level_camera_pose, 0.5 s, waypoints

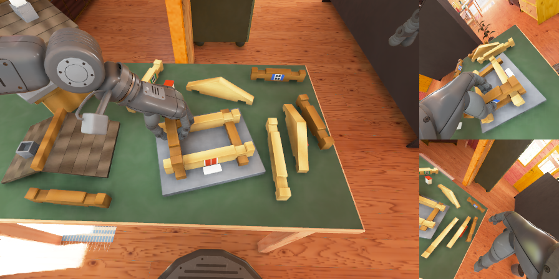R 268 161 219, 0 100 0, 2 0 100, 96, tips 15 -12 123, 24 105 124, 6 106 125, -10 40 67, -22 39 60. L -85 376 264, -1 100 0, -97 -1 -23, 18, tips 15 -31 124, 23 -64 125, 6 -64 125, -10 -43 56, -22 -42 51. Base. Camera 457, 0 83 55, 100 0 0
R567540305500600500502500600096t500500500i500500500m500500500r500500500l500500500 L479594316499600500403499477018t500500500i500500500m500500500r500500500l500500500 B500500500

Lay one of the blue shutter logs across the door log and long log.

Ri499500500r500500499 L479599316500600501403500477003t502482494i498509497m500508497
